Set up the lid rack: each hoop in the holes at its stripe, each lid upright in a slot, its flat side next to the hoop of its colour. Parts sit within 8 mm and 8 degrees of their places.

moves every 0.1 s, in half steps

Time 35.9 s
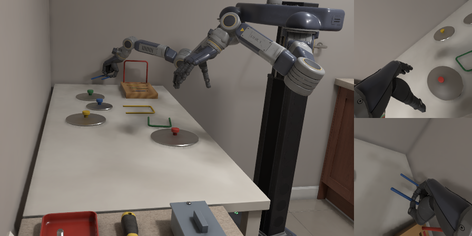C517 R418609770498600501411498545000t518538605i519553608m506545563r490543556l478542551e518572742 L524568574500600499596500527096t515512623i521394624m504394625r487393622l472396602e604548537

L570472460502512498500
L555478469500510500500
L531486484500506500500
hold
hold
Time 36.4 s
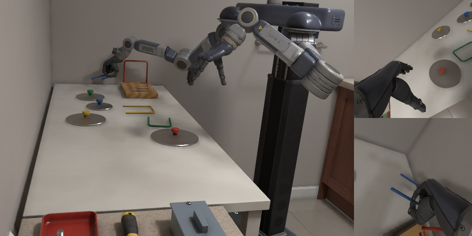C517 R418609770498600501411498545000t518538605i519553608m506545563r490543556l478542551e518572742 L534564569500600500598500521096t515512623i521394624m504394625r487393622l472396602e617550535

hold
R509488476500498500500
R518478448500494500500
R526476426500490500500
R531478410500490500500
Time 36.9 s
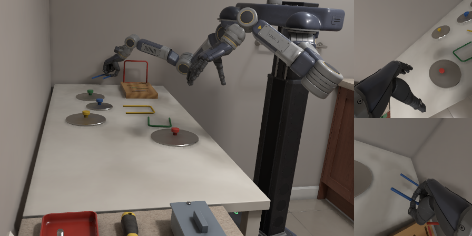C517 R422605758498600501409497540000t518538605i519553608m506545563r490543556l478542551e521577741 L533564569500600500598500521096t515512623i521394624m504394625r487393622l472396602e617550535

R532480402500488500500
R531484400500488500500e515526485
R533488400500488498500e513522485 L504500499
R535492399498486498500e510522480
R533494400498486500500t503516491i505483486e508522476
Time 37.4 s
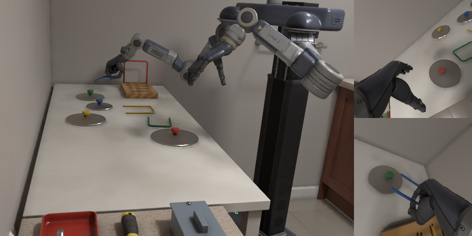C517 R430602730497600501404497529000t518538605i519553608m506545563r490543556l478542551e526585735 L534564568500600500598500521096t515512623i521394624m504394625r487393622l472396602e617550535

R534494402500488500500e506520476
R534496402500488498500e503518475
R534498402500488498500e501514475
R533500400500488500500e499512476
R534498402498488500500
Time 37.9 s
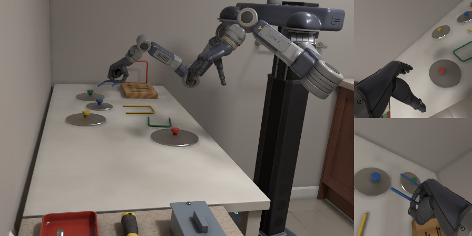C517 R439602703497600501402497518000t518538605i519553608m506545563r490543556l478542551e528590729 L534564568500600500598500521096t515512623i521394624m504394625r487393622l472396602e617550535

R536498403498488500500
R536498401500486500500
R536500401500486500500
R536500401500488500500e484498472
R536500403500488500500e480496473
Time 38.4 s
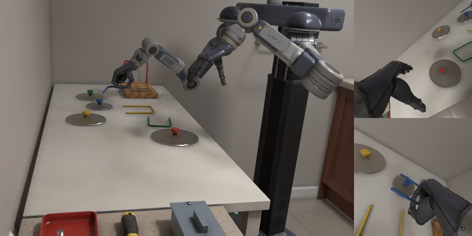C517 R449602675497600501400497506000t518538605i519553608m506545563r490543556l478542551e526592721 L534564568500600500598500521096t515512623i521394624m504394625r487393622l472396602e617550535

R536500403500488498500e480496469
R536500403498488498500e479494463
R536502403498488500500e480494461
R536504403500488500500e480494459
R536506405500488500500e479490457
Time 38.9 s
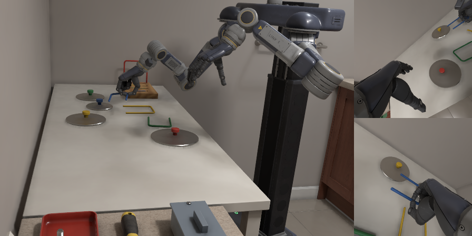C517 R458603648498600500400498495000t518538605i519553608m506545563r490543556l478542551e520591711 L534564568500600500598500521096t515512623i521394624m504394625r487393622l472396602e617550535

R536508405498488500500e481490455
R536510405498488500500e483490452
R536514405500488500500e484490450
R537522409500488500500i505483485e490490449
R533534420498490500500e498496458
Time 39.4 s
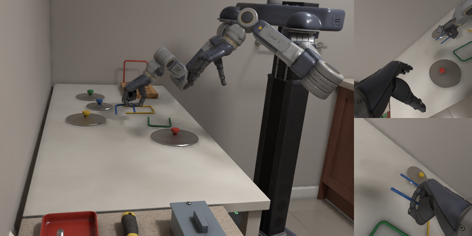C517 R468608621498600500401498483000t518538605i519553608m506545563r490543556l478542551e516588697 L534564568500600500598500521096t515512623i521394624m504394625r487393622l472396602e617550535

R526544436498492500500
R515552464498494500500
R506556489
R502548502
R501536504
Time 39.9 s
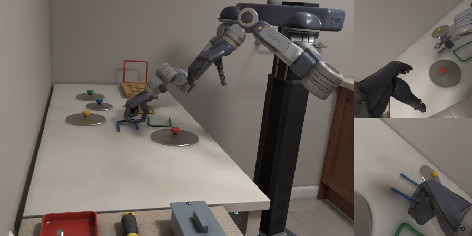C517 R471622614498600499402498480000t518538605i519553608m506545563r490543556l478542551e520591694 L534564568500600500598500521096t515512623i521394624m504394625r487393622l472396602e617550535

R501518504
hold
R500500502
hold
Rt502512494i503486489
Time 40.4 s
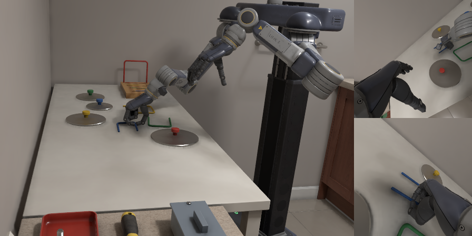C517 R470624614498600499402497480000t518538605i519553607m506545563r490543556l478542551e521592694 L534564568500600500598500521096t515512623i521394624m504394625r487393622l472396602e617550535

Rt500504498i501495497
Rt500499500i500501500
Rt500498500i500502500
Rt500497501i499503500
Rt500496501i499504500
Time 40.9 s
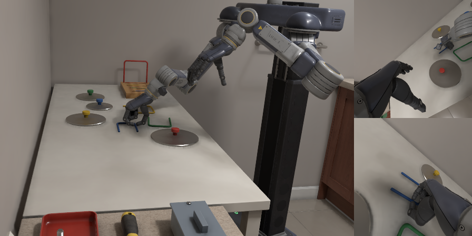C517 R470624614498600499402498480001t517535606i519556608m506545563r490543556l478542551e521592694 L534564568500600500598500521096t515512623i521394624m504394625r487393622l472396602e617550535

Rt500492500i499510500m500499505r500498503l501498504
Rt500494500m500499506r500497504l500499503
Ri499506500m500500506r500499505l501498506
Rm500500506r500499503l500499503
R500496502m500500505l500500503
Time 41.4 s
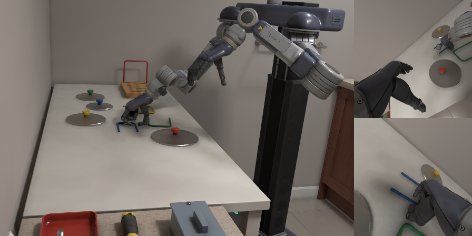C517 R470624614498600499402498480012t517528606i517566608m506544571r490541562l478539556e521592694 L534564568500600500598500521096t515512623i521394624m504394625r487393622l472396602e617550535

R500482502m500500504r500500502l500500502
R502468502r500500502
R502460502r500500502l501500502
R502460502r500500502
R500474502r500500502l501500501
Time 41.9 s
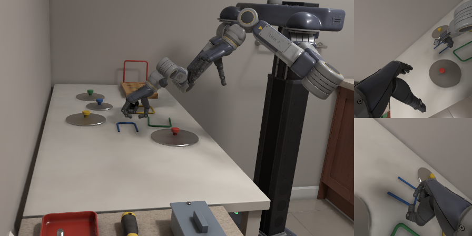C517 R470615614498600499402497480012t518528606i517566608m507544574r490540565l479539559e518590693 L534564568500600500598500521096t515512623i521394624m504394625r487393622l472396602e617550535

Rr500500502
hold
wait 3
R501500504e494494503
R499500506
hold
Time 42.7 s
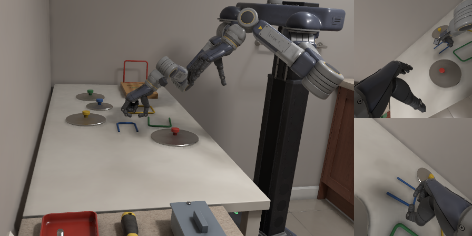C517 R470615615498600499402498480012t518528606i517566608m507544574r490540566l479539559e517589694 L534564568500600500598500521096t515512623i521394624m504394625r487393622l472396602e617550535

hold
hold
Rt500499501i500501502
Rt500494508i499508510m499501507
Rt501482516i500521516m498511532
Rt499469515i504532513m499540547
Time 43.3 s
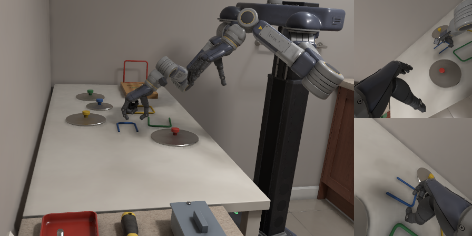C517 R470615615498600499402498480035t518515619i517583623m505548597r490540566l479539559e517589694 L534564568500600500598500521096t515512623i521394624m504394625r487393622l472396602e617550535

Rt500469508i504527505m500554538
Rt498479501i506516500m502547517
Rt498491499i504506499m502526503
Rt498497499m501511500
hold
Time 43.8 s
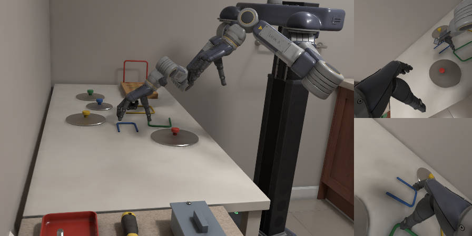C517 R470615615498600499402498480096t515489623i523605624m507605625r490540566l479539559e517589694 L534564568500600500598500521096t515512623i521394624m504394625r487393622l472396602e617550535

hold
hold
R522494488500490500500t500504501i500497501m500498500
R544486473502480500500t500515501i500487501m500490500
R564480461502472500500t500517501i500485501m500488500
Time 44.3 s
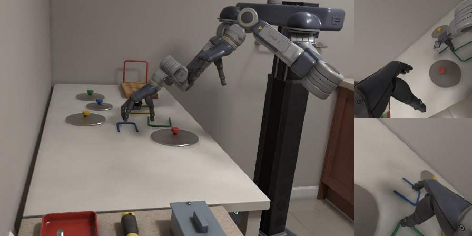C517 R476613611498600500404498471084t515498624i523596626m506599625r490540566l479539559e518589693 L534564568500600500598500521096t515512623i521394624m504394625r487393622l472396602e617550535

R578476450500464500500t500513500i500489500m500488500
R587474444500458498500t500513500i500490500m500488500e491490477
R591472443502456498500t500508500i500489500m500488500
R585472447502458498500t500508500i500490500m500488500
R578476450500462498500t500510500i500499500m500497500r500500499
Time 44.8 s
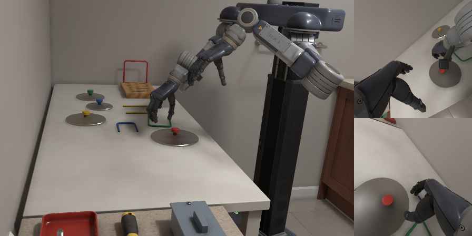C517 R500606595499600500423500436050t515514624i523579626m506580625r490540566l479539559e516587686 L534564568500600500598500521096t515512623i521394624m504394625r487393622l472396602e617550535

R564480461500470498500t500501500i500498500m500498500r499500500
R551484470500476500500t500506499i500494499m500495499r500500499
R537488479500482500500t501516497i499487498m500488498r500500497l500500497
R528490484500488498500t500502500i500499500m500499500r501500500l500499500
R515494493500494498500t499493501i501505501m500503501r500500501l500500501
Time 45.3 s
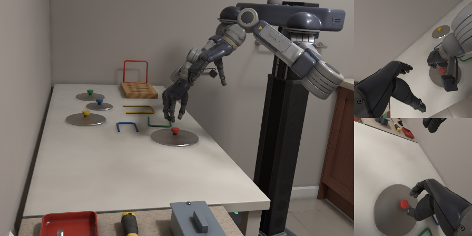C517 R511603588500600501436501423034t516525623i523573625m506575625r490540565l479539558e516584679 L534564568500600500598500521096t515512623i521394624m504394625r487393622l472396602e617550535

Ri501506501r500500502
hold
hold
hold
hold
R500524502498498500500e502506512
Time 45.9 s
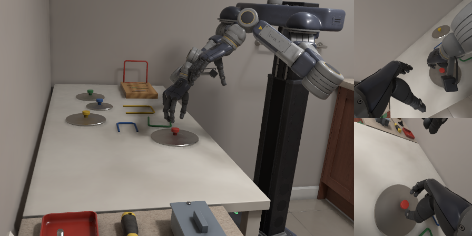C517 R511603588500600500436500423046t515517624i524577626m506578625r490540566l479539560e516584679 L534564568500600500598500521096t515512623i521394624m504394625r487393622l472396602e617550535

R500546502
R499550504
R501542504
R501532504
R500524502
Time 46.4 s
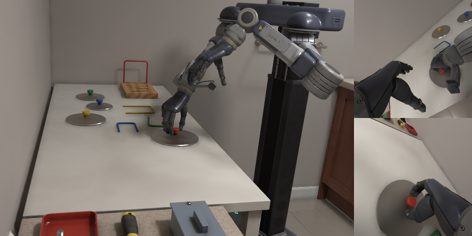C517 R511615588500600500437500423046t515516624i524577626m506578625r490540566l479539560e519588683 L534564568500600500598500521096t515512623i521394624m504394625r487393622l472396602e617550535

R500512502
hold
hold
Rt500505500i500495500m500496500
Rt500506500m500495500
Ri500494500m500495500
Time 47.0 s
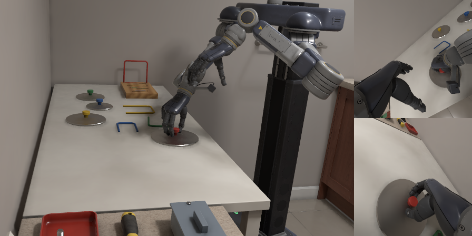C517 R511616588500600500437500423037t515521624i524573626m506574625r490540566l479539560e520589684 L534564568500600500598500521096t515512623i521394624m504394625r487393622l472396602e617550535

Rt500504500i500494500m500495500
Rt500504500i500494500m500495500
Rt500504500i500494500m500495500
Rt500504500i500494500m500495500
Rt500504500i500494500m500495500
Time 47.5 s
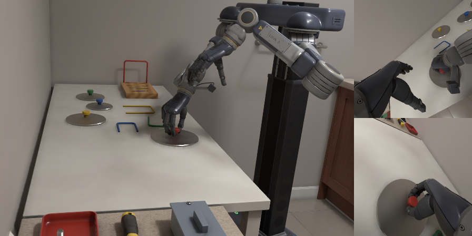C517 R511616588500600500437500423023t515526624i524564626m506566625r490540566l479539560e520589684 L534564568500600500598500521096t515512623i521394624m504394625r487393622l472396602e617550535

Rt500505500i500494500m500495500
Rt500499500i500499500m500495500
Rt500499500m500495500
Rt501507499i499495499m500498499
Rt501515497i499491498m500497498r500500498l500500498
Rt502517495m500496497r500500497l501500497
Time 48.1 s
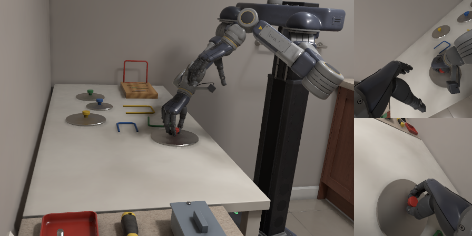C517 R511616588500600500437500423018t515528625i524561626m507561625r490540565l479539559e520589684 L534564568500600500598500521096t515512623i521394624m504394625r487393622l472396602e617550535

R500496502t501515496i498492497r500500497
R500484502t501515496i498490497m499494498r500500497l501501497
R500468502r500500497
R502450502t503514496r500500497l500500498
R500438502t503515496r500500497l500500498e476474482
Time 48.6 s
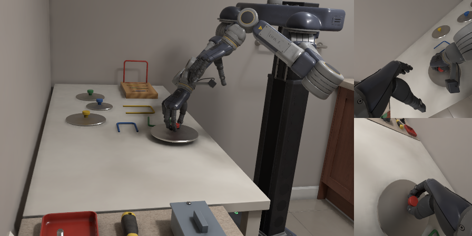C517 R511610588500600500437500423016t514529624i525560626m506560625r490540560l479540555e518587682 L534564568500600500598500521096t515512623i521394624m504394625r487393622l472396602e617550535

R501440504t504517495i497489496m500494497l500500498e476472482
R501448504t503518495i497488496m500493497r500501497l500501498
R502468502t503520494i497487496l500501498
hold
Rt504519494r499501499l500501499
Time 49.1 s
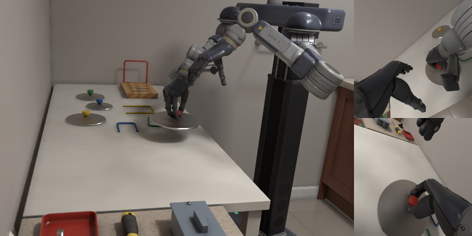C517 R511600588500600500437500423015t514530624i524561626m506559625r491541557l478541552e514582679 L534564568500600500598500521096t515512623i521394624m504394625r487393622l472396602e617550535

hold
hold
Rr500502499
R494496511500500502500
R484492523503500506500
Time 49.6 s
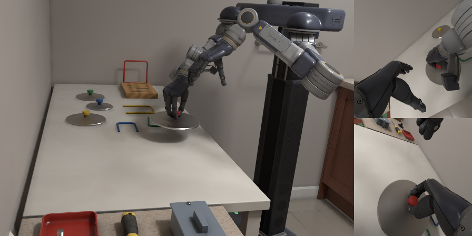C517 R510600588499600500437500423015t514530624i524561626m506559625r490543556l478542551e514583679 L534564568500600500598500521096t515512623i521394624m504394625r487393622l472396602e617550535

R468486547506500511500
R451480573512498518500
R440480591516498521500e479494557
R436482600518500521500e480492563
R437486604520500520500e486494566
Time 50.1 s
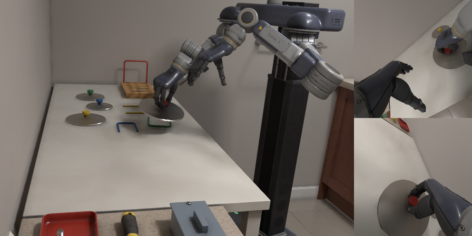C517 R496596609483598512437499422015t514530624i524561626m506559625r490543556l478542551e511582692 L534564568500600500598500521096t515512623i521394624m504394625r487393622l472396602e617550535

R441490605524500520500e491494567
R444492607524500518500e495494568
R446492607524500518500e500494571
R448494610527500515500e504492571
R451494612527500513500e506488572
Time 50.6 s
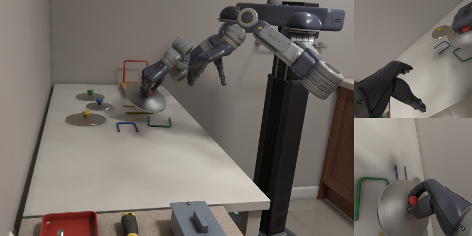C517 R479594639467588533437506422015t514530624i524561626m506559625r490543556l478542551e510581712 L534564568500600500598500521096t515512623i521394624m504394625r487393622l472396602e617550535

R455494611527500513500e510488571
R457494612529502511500e514486571
R459494614530502508500e517482568
R461494614530502506500e520480569
R465494615532502506500e523478567
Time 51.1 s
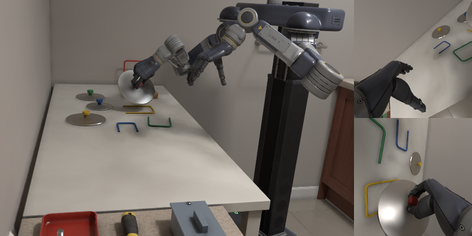C517 R467592671460573556435521427015t515530624i524561626m506559625r490543556l478542551e515577733 L534564568500600500598500521096t515512623i521394624m504394625r487393622l472396602e617550535

R470494616531502504500e527476564
R472492618533504502500e528472562
R474490617533504500500e528470558
R476490619532504498500e531468555
R481490620534504495500e532466551
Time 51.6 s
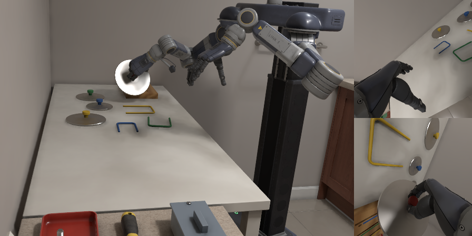C517 R459590705462552576433542438015t515530624i524561626m506559625r490543556l478542551e524570750 L534564568500600500598500521096t515512623i521394624m504394625r487393622l472396602e617550535

R485490619533504493500e532464547
R487490621533504490500e531464543
R491492620534506487500e530464539
R493494622534506487500e529462533
R495496621533506483500
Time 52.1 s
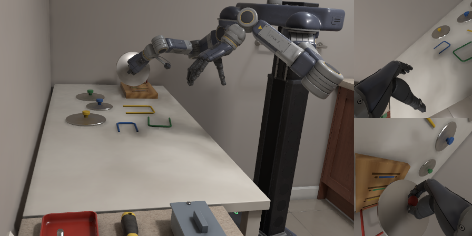C517 R455587739470528591437565459015t515530624i524561626m506559625r490543556l478542551e534559762 L534564568500600500598500521096t515512623i521394624m504394625r487393622l472396602e617550535

R500500622533506479500
R502504616532506477500
R507508609530506478500
R505512589523506483500
R502514563512504489500i498486495m500495498
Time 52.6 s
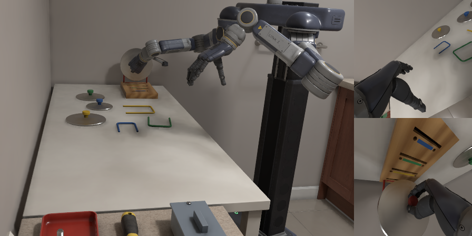C517 R456589770479506598450585484015t515530624i524561626m506559625r490543556l478542551e540553767 L534564569500600500598500521096t515512623i521394624m504394625r487393622l472396602e617550535

R498514541
R496512531e505496503
R496508521500500500500
R500502508
hold
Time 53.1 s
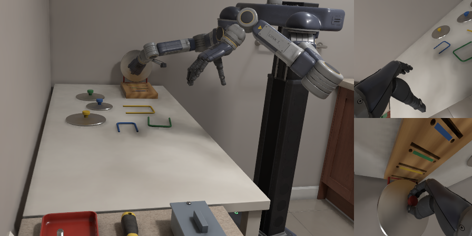C517 R454592778479505598452587486015t515530624i525561626m506560625r490543556l478542551e541552768 L534564569500600500598500521096t515512623i521394624m504394625r487393622l472396602e617550535

hold
R504496499
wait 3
Ri496485494
hold
R504496497
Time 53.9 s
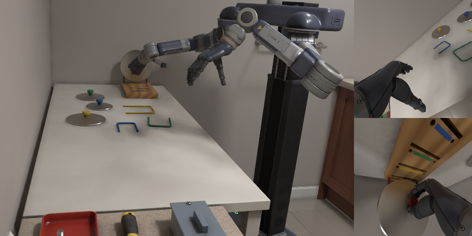C517 R455592778479505598452587485015t515530624i525561626m506560625r490543556l478542551e541552768 L534564569500600500598500521096t515512623i521394624m504394625r487393622l472396602e617550535

hold
R504496497
hold
hold
hold
R502500500502500502500
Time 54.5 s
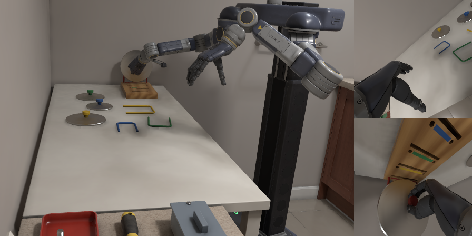C517 R455592778479505598452587486015t515530624i525561626m506560625r490543556l478542551e541552768 L534564569500600500598500521096t515512623i521394624m504394625r487393622l472396602e617550535

R502502500502498502500
R502504500502496502500
R502504500
R502506500502498500500
R502506500
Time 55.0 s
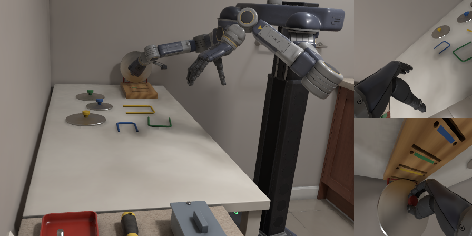C517 R454594778477503597452587486015t515530624i525561626m506560625r490543556l478542551e542553768 L534564569500600500598500521096t515512623i521394624m504394625r487393622l472396602e617550535

R502506500
R504508499
R504508499
R502506500
R502506500
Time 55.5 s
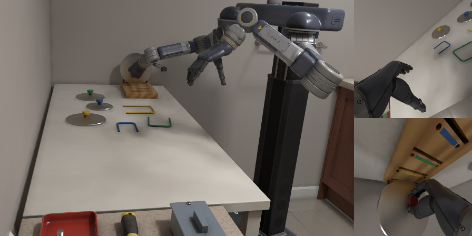C517 R454596778477503597452587486015t515530624i525561626m506560625r490543556l478542551e542554767 L534564569500600500598500521096t515512623i521394624m504394625r487393622l472396602e617550535

R504508499
R504508499
R502506500
R502506500
R502506500
